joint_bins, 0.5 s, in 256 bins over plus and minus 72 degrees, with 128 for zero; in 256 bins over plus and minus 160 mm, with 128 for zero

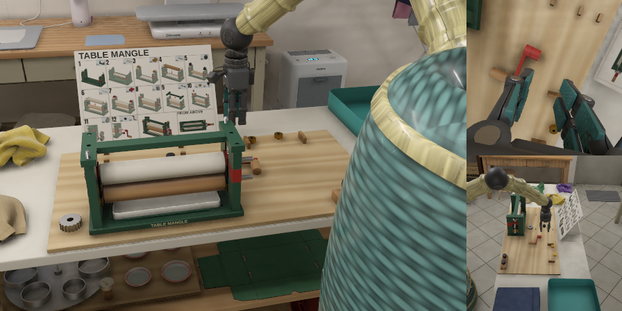R joints 140 44 0 92 -45 -49 -44, 717 -595 142, 0 0 -100, 72 -70 0, 42. Torso joints 657. Base. Camera 65 462 706, 46 -74 -49, -84 -54 2

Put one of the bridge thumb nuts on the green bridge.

119 137 129 111 130 124 112 95 128 128 128 128
